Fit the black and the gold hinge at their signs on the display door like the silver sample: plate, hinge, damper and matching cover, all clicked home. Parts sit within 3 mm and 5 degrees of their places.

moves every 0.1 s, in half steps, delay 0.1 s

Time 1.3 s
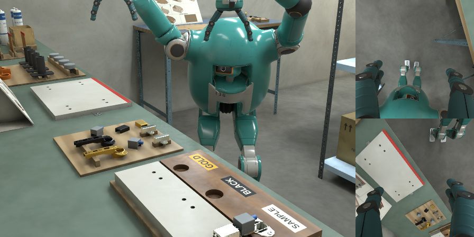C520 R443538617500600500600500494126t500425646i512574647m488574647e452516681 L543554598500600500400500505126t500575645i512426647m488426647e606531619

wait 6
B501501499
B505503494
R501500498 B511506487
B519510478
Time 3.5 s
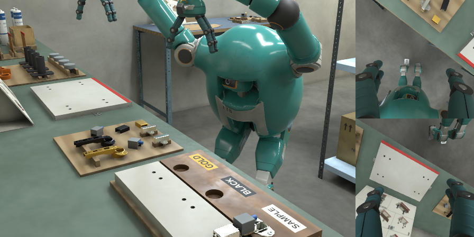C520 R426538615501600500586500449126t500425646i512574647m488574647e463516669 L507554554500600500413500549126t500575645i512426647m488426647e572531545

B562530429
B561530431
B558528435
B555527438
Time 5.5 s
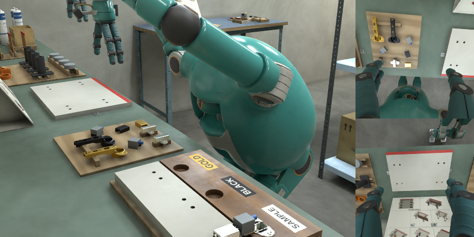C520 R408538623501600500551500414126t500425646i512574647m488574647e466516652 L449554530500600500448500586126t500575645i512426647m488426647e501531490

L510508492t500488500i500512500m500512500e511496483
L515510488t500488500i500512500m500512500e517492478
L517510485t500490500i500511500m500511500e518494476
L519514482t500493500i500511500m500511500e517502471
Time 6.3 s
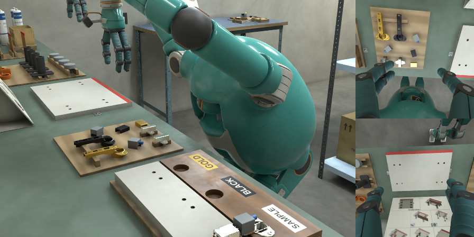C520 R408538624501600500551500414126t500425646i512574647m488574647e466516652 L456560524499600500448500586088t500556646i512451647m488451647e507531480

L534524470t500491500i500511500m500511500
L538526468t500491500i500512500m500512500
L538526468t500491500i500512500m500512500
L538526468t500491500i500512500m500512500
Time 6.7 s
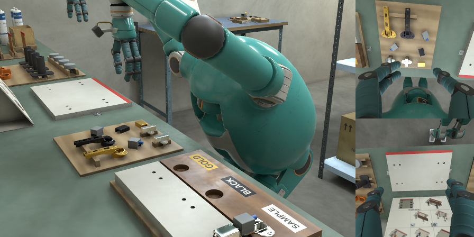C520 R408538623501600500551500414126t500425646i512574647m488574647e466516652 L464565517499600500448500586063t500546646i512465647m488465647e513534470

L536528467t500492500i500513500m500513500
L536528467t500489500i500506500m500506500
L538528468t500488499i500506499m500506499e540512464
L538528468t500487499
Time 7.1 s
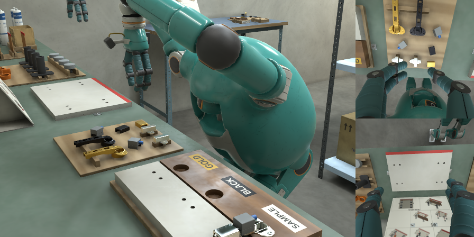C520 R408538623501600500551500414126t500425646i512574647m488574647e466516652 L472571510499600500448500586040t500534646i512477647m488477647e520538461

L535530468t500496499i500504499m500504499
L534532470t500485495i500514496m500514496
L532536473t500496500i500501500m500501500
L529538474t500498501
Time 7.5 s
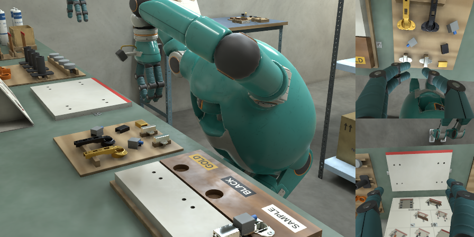C520 R408538623501600500551500414126t500425646i512574647m488574647e466516652 L480578503499600500448500586017t500520643i512486645m488486645e529541454

L524538478t500495500i500502500m500502500
L518538483t500500501i500497501m500497501
L515536488
L510534492
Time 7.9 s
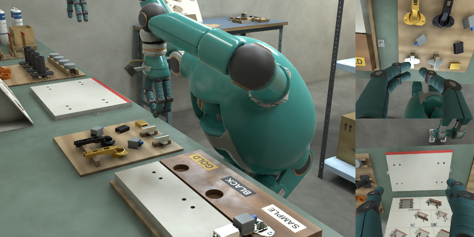C520 R408538623501600500551500414126t500425646i512574647m488574647e466516652 L485587499499600500448500586018t500518645i512483646m488483646e536546449

L505532496e509508494
L501530498e505506496
L500524500
L500518500
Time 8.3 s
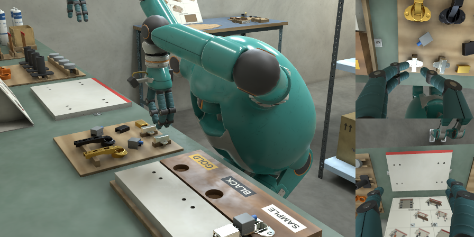C520 R408538623501600500551500414126t500425646i512574647m488574647e466516652 L486593498500600500448500586022t500520645i512481646m488481646e538548447

L500514500
hold
hold
hold
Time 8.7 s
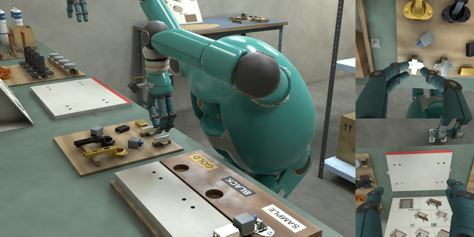C520 R408538624501600500551500414126t500425646i512574647m488574647e466516652 L486596498500600500448500586022t500520645i512481646m488481646e538550447

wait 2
L500502500
L502506501501502498500
L502510501
L504510501
L504510501
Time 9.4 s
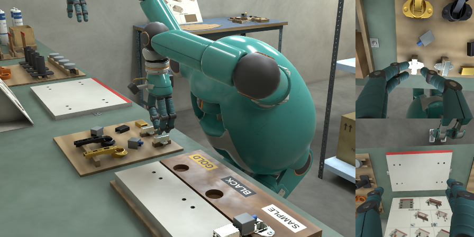C520 R408538623501600500551500414126t500425646i512574647m488574647e466516652 L486597498500600500449500586022t500520645i512481646m488481646e538550447

L502510501
L500510500
L498510499
L498510499
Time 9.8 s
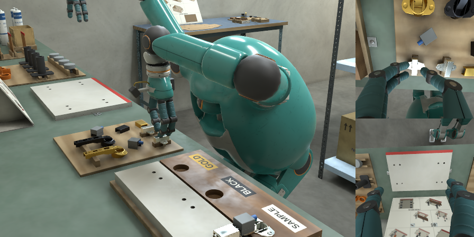C520 R408538623501600500551500414126t500425646i512574647m488574647e466516652 L487599499500600500449500586022t500520645i512481646m488481646e539551446

L500510500
L500510500
L500510500
L500510500
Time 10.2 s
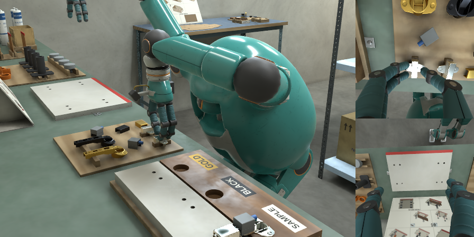C520 R408538624501600500551500414126t500425646i512574647m488574647e466516652 L487601498500600500449500586022t500520645i512481646m488481646e539552446

L500510500
L500510500
L500500500
hold
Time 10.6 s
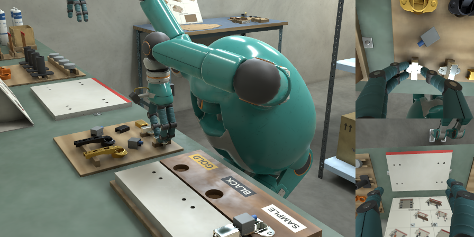C520 R408538624500600500551500414126t500425646i512574647m488574647e466516652 L487602498500600500449500586022t500520645i512481646m488481646e539553446

hold
hold
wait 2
Lt500495500i500505500m500505500
hold
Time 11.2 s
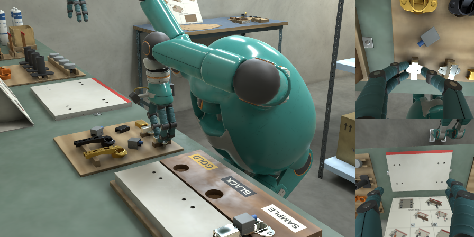C520 R408538624501600500551500414126t500425646i512574647m488574647e466516652 L487602498500600500449500586023t500520645i512481646m488481646e538553446

Lt500495500i500505500m500505500
Lt500495500i500505500m500505500
Lt500495500i500505500m500505500
Lt500497500i500502500m500500499
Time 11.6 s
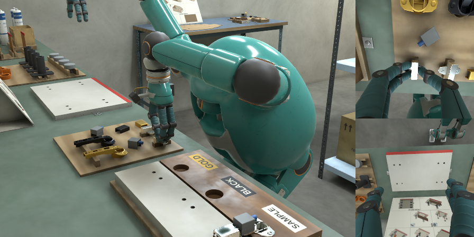C520 R408538624501600500551500414126t500425646i512574647m488574647e466516652 L487602498500600500449500586012t500515646i512486647m488486647e538553446

Lt500496498i500503498m500503498
Lt500492496i500506497m500507497
Lt500488494i500509496m500510496
Lt500489495
L500494500i500509497m500509497
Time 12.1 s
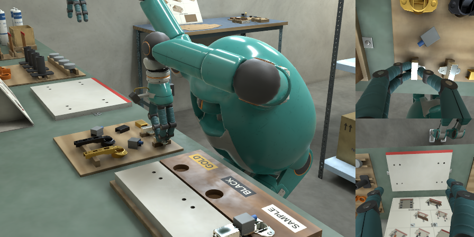C520 R408538623501600500551500414126t500425646i512574647m488574647e466516652 L487602498500600500449500586009t500513645i512487646m488487646e538553446

L500476500
L501454496
L504436483
L507430464
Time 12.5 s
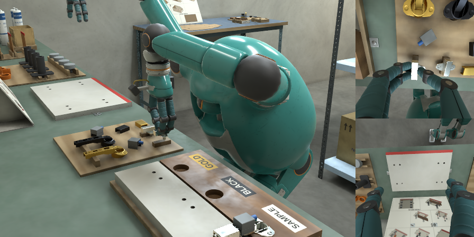C520 R408538624501600500551500414126t500425646i512574647m488574647e466516652 L487596498500600500449500586009t500513645i512487646m488487646e539551446

L512444438
L516466415
L518486392e570508484
L521496382497502501500e574510486
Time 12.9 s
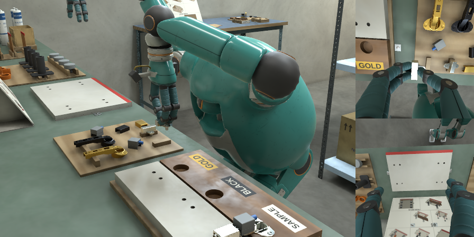C520 R408538624501600500551500414126t500425646i512574647m488574647e466516652 L490585483500600501449500586009t500513645i512487646m488487646e547549445

L523500378e566512491
L522500376e557512494
L522500373e547510498
L523502374
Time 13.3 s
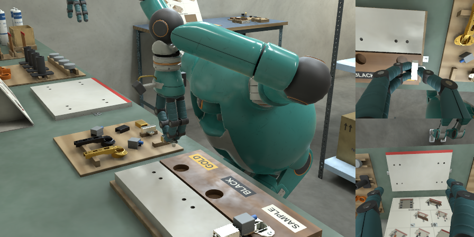C520 R408538624501600500551500414126t500425646i512574647m488574647e466516652 L495585456500600500450500586009t500513645i512487646m488487646e562552442

L522502376
L521504377
L519514388
L517526406
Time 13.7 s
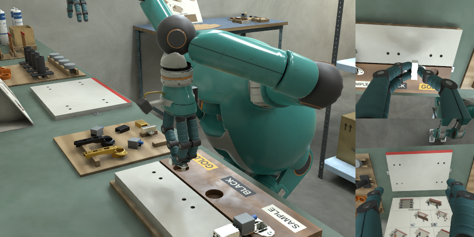C520 R408538623500600500551500414126t500425646i512574647m488574647e466516651 L500586429500600500450500586009t500513645i512487646m488487646e568554442

L510534430
L505534456
L503530478
L500520493
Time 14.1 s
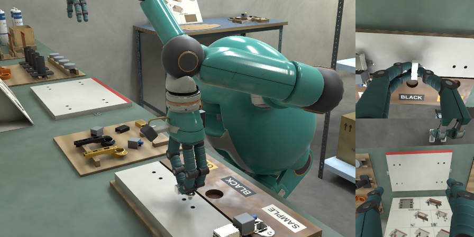C520 R408538623501600500551500414126t500425646i512574647m488574647e466516651 L503593415500600500450500586009t500513645i512487646m488487646e568556441

hold
hold
L500500500
hold
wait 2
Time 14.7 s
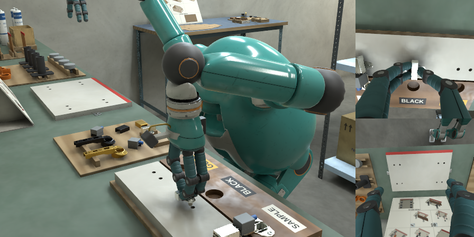C520 R408538623501600500551500414126t500425646i512574647m488574647e466516651 L503595415500600499450501586009t500513645i512487646m488487646e569557441

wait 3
L503500502
L508500503
L506506502
L502512501
L500514500
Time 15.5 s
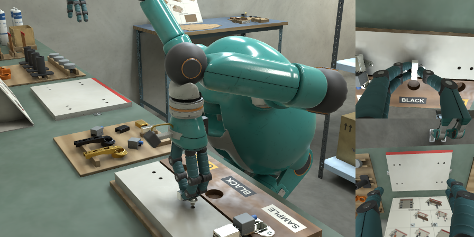C520 R408538624501600500551500414126t500425646i512574647m488574647e466516651 L504595415500600499450501586009t500513645i512487646m488487646e570557441

L500512500
hold
L500502500
hold
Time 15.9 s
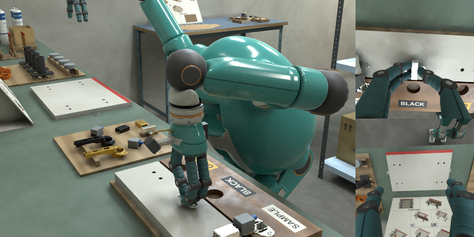C520 R408538623501600500551500414126t500425646i512574647m488574647e466516651 L504598415500600499450501587009t500513645i512487646m488487646e571557441

hold
L500508500t500484492i500514494m500513495
L500516500t500479489i500517492m500517493
L500520500
L500528500m500517493
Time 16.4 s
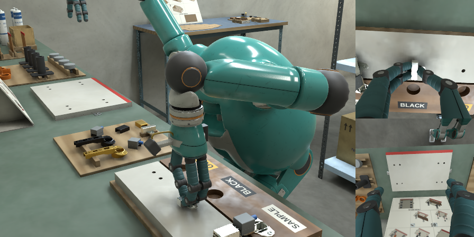C520 R408538624500600500551500414126t500425646i512574647m488574647e466516651 L503599415500600499450501586008t500512645i512487646m488487646e571558441

L500536500i500517493
L501540498
L501542498502500497500
L501540498
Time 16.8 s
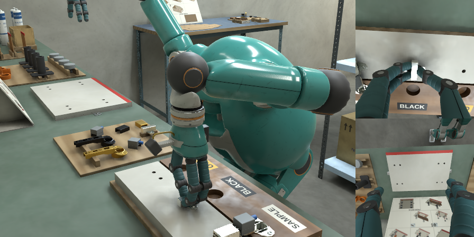C520 R408538624500600500551499414126t500425646i512574647m488574647e466516651 L504599416499600498450501586008t500512644i512487646m488487645e572558441

L499528497
L498516499
L500506500
L500500500e503494502
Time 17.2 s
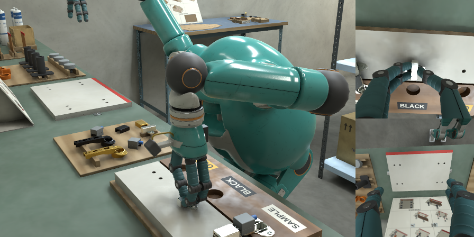C520 R408538624501600500551499414126t500425646i512574647m488574647e466516651 L503599415500600499450501586008t500512644i512487646m488487645e571558441

L500498500e503494502
Le502496501
hold
hold
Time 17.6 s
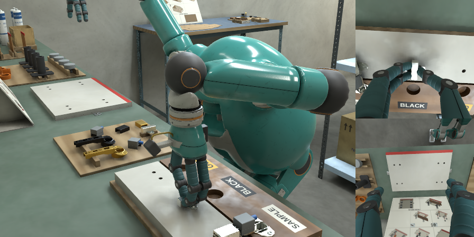C520 R408538623501600500551500414126t500425646i512574647m488574647e466516652 L504599415500600499450501586008t500512644i512487646m488487646e571557441

L500500500t500484493i500513495m500513495
Lt500494498i500504499m500505499
Lt500501500i500499500m500499500
Lt500502500i500498500m500498500
L500500500t500503500i500497500m500497500
L500496500t500503500i500497500m500497500
L500480500
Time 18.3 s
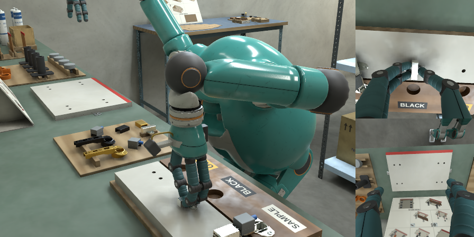C520 R408538623501600500551500414126t500425646i512574647m488574647e466516652 L504599415500600500450501586014t500516645i512485646m488485646e571557441

L498462503t500502500i500497500m500498500
L495450516t500502500m500498500
L491448532t500502500m500498500
L486466558t500502500
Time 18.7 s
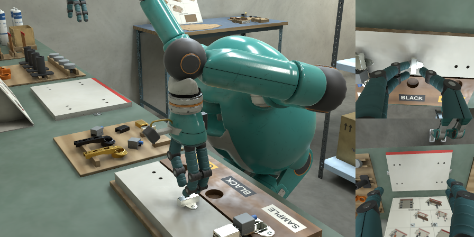C520 R408538623501600500551500414126t500425646i512574647m488574647e466516652 L503592417500600500450500586019t500518645i512482646m488482646e569556442

L481486583
L475498606
L470500622
L467500629e470488502
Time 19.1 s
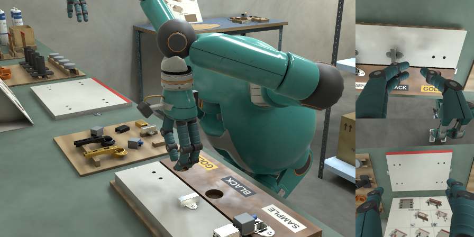C520 R408538623501600500551500414126t500425646i512574647m488574647e466516652 L499587434500600499450501586022t500520645i512481646m488481646e568554442

L466500628e457486503
L467500629e445488504
L467500629e436490506
L466500631e425484513
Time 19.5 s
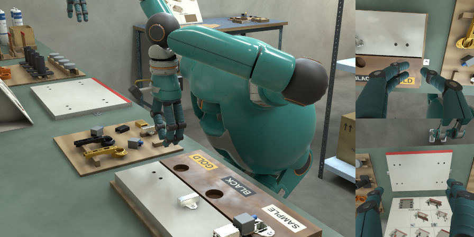C520 R408538624501600500551500414126t500425646i512574647m488574647e466516652 L492587462500600499450501586022t500520645i512481646m488481646e559552442

L467500629
L467502629
L469504626
L471514617e411486540
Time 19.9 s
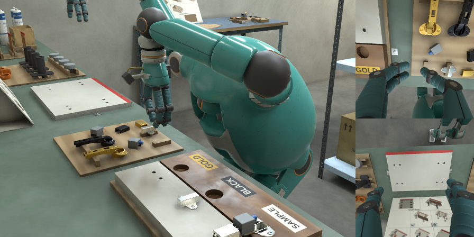C520 R408538623501600500551500414126t500425646i512574647m488574647e466516652 L484587490500600499450501586022t500520645i512481646m488481646e540549447

L473526602e424490539
L481536576
L486538551
L492534526
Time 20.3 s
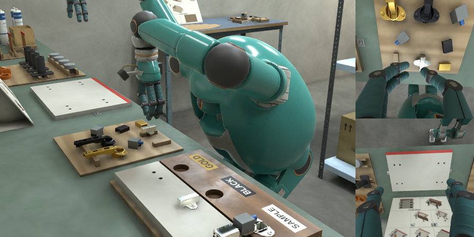C520 R408538624501600500551500414126t500425646i512574647m488574647e466516652 L478592512500600499450501586022t500520645i512481646m488481646e523547455

L498524511
hold
L500504500
hold
